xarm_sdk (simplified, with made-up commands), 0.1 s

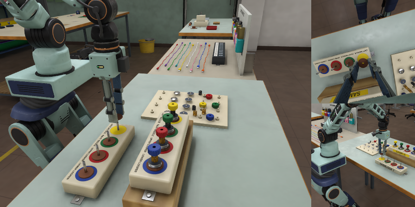R 385 -203 960, 1 0 -100, -1 100 0, 34. Base. Camera 661 -720 1277, -26 85 -46, 96 27 -3
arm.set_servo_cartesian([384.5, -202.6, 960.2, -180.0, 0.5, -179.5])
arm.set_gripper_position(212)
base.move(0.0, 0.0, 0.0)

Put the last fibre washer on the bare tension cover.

arm.set_servo_cartesian([384.5, -202.6, 958.2, -180.0, 0.5, -179.6])
arm.set_gripper_position(184)
